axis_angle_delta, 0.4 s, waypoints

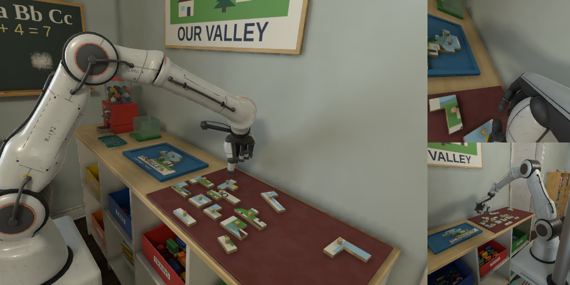R 693 -30 61, 1 1 -100, 74 67 1, 8, tips 24 46 154, 25 88 156, 9 62 105, -14 57 93, -31 56 84. Base. Camera 50 -639 479, 63 70 -33, 75 -65 5

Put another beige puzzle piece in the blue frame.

position: 2.3 -14.8 -0.5; rotation: -0.02 0.02 1.00 27.6; gripper: 0.7; thumb: 0.0 -0.1 0.0; index: 0.0 -0.1 0.0; middle: 0.0 0.0 0.0; ring: -0.1 0.0 -0.1; little: 0.0 0.0 0.0
base: 0.0 0.0 0.0
